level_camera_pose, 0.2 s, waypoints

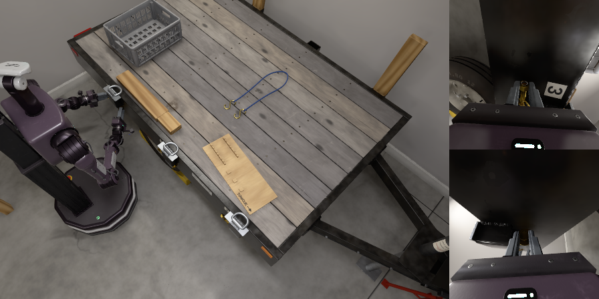R -595 1612 1159, 2 -12 99, 13 98 11, 18. L -708 1610 1278, 82 23 52, 17 -97 16, 18. Base. Camera 2246, 3 88 48, 100 -4 0
R351903540502488599513598511018 L323902570582523552517403516018 B500500500

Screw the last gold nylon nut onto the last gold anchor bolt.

R351903540504504600496600497000 L323903570584491554493400494000 B500501500
